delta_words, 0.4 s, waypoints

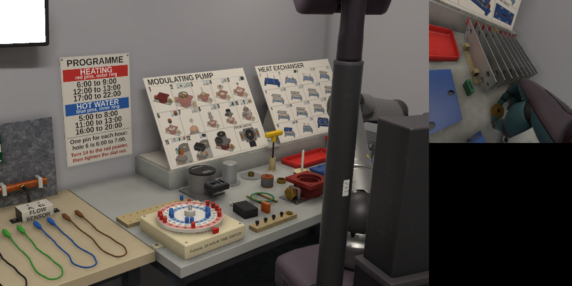R 600 568 1734, 0 100 0, 19 0 98, 12, tips 15 27 124, 15 66 125, 6 43 71, -10 40 63, -21 39 57. Base. Camera 585, 0 28 96, 100 -1 0

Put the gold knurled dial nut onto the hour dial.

R up 46 close 12t501516495i502484495m500500496r500500496l501500498
